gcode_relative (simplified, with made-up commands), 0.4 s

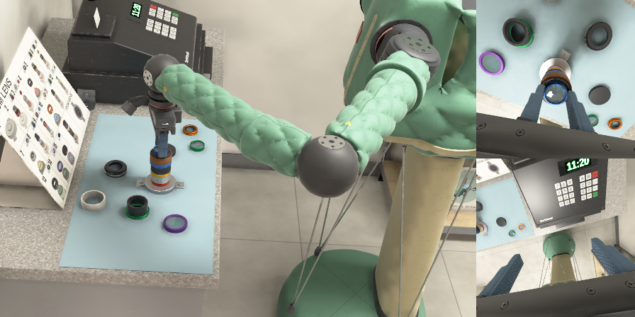R 637 -88 471, 0 0 -100, 0 -100 0, 110. L 661 381 119, 0 0 -100, 28 -96 0, 35. Camera 501 1866 1214, -2 -80 -60, -100 -4 8

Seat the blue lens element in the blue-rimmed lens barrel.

T1 G91 G1 X0.0 Y-0.1 Z0.0
T2 G91 G1 X0.0 Y-0.1 Z0.0 A0.0 B0.0 C0.0 S56.3
